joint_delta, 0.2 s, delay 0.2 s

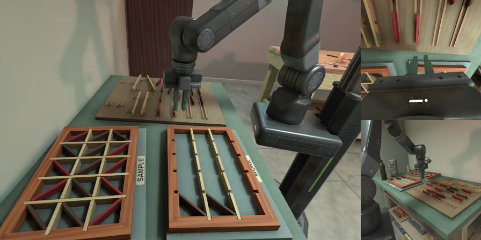R joints -38 35 88 0 56 -74, 478 245 72, 0 0 -100, -93 -38 0, 16. Torso joints 438. Camera 388 796 368, 13 -84 -53, -98 -20 8

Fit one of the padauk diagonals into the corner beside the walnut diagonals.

R576505506497487510500
